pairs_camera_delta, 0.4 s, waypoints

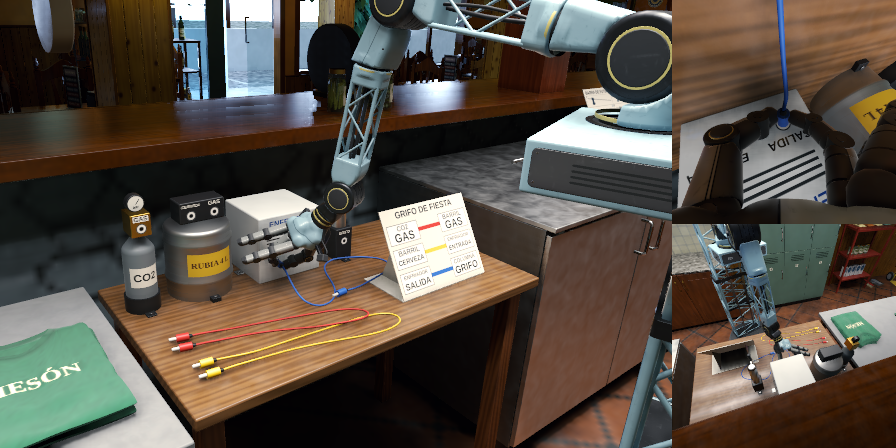R -147 101 1528, -60 62 50, -74 -20 -64, 10, tips 0 -19 175, 30 127 155, 0 15 175, -30 125 157. Base. Camera 716, 3 -93 -36

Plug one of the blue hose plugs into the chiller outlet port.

position x=-7 y=-3 z=+8 rotation rx=-0.1 ry=+0.0 rz=+0.1 grip=-10 thumb thumb_x=+0 thumb_y=+32 thumb_z=-16 index index_x=+0 index_y=+0 index_z=+0 middle middle_x=+0 middle_y=-42 middle_z=-25 ring ring_x=+0 ring_y=+1 ring_z=-1 | base forward=+0 left=+0 turn_left=+0.0
